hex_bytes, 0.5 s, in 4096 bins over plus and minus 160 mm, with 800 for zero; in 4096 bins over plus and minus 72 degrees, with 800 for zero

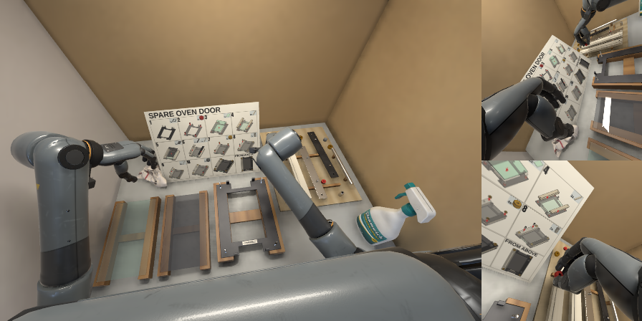R 115 576 432, 1 100 1, 6 -1 100, 10, tips 16 32 124, 25 59 125, 6 58 125, -13 41 60. L -295 468 289, 0 100 0, -60 1 -80, 45, tips 17 -16 124, 26 -78 124, 6 -78 124, -15 -78 121. Base. Camera 674, 0 82 57, 100 0 0

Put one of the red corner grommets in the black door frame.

DC34777F280780773BFFF80080080080080080080080080080080080080080080080080080087B800800800800800800800800800800800800800800800
